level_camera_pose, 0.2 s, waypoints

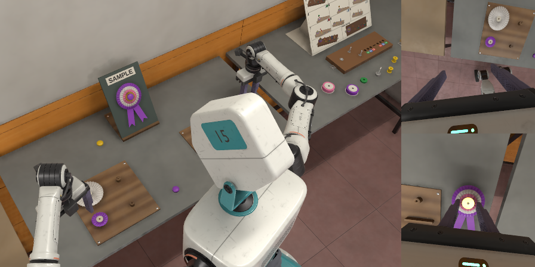R 265 1431 1333, 0 100 0, 82 0 58, 47. L -316 1213 609, 0 100 0, 61 0 79, 128. Base. Camera 2251, 3 79 62, 100 -4 0
R566858583500600500582500558047 L421803402500600500561500579128 B500500500

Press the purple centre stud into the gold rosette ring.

R563852579500600500582500558044
